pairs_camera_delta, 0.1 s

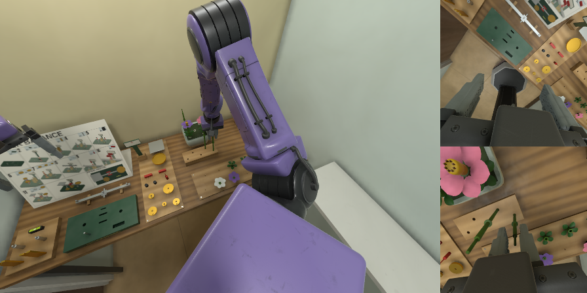R -38 -53 780, -2 55 84, 98 -16 13, 22. L -443 49 374, 0 61 79, 57 -65 50, 94. Base. Head -55 52. Camera 730, 0 -61 -79

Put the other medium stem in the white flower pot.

R: position x=+0 y=+0 z=+0 grip=-22 | L: position x=+0 y=+0 z=+0 | base forward=+0 left=+0 turn_left=+0.0 | head pan=+0.1 tilt=+0.0
